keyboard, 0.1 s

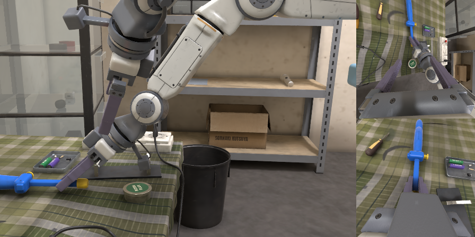R -233 334 713, -74 67 0, 0 0 100, 15. L -116 147 611, -33 79 51, 0 -54 84, 80. Camera 780, 0 26 97, 100 -1 0

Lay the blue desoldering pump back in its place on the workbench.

R> f1 x15
